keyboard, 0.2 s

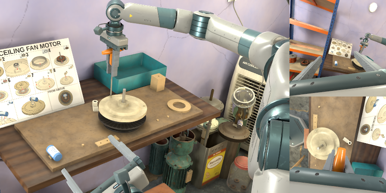R -65 705 1456, 0 100 0, -62 0 79, 23. L -74 613 774, -54 8 84, 74 -43 51, 128. Base. Camera 920, 5 48 87, 100 -10 0

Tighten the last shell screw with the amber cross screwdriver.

R> w1 e24 x13
